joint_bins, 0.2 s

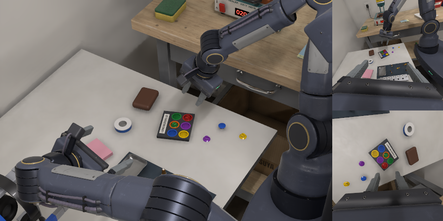R joints 36 10 31 120 -47 38 134, 425 -306 117, 32 -9 -94, 89 -31 33, 44. L joints 0 24 -2 84 42 86 57, 464 90 304, -15 -87 -47, -93 28 -24, 110. Torso joints 361. Camera -19 743 1213, 32 -63 -71, -91 -40 -6

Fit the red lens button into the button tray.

done
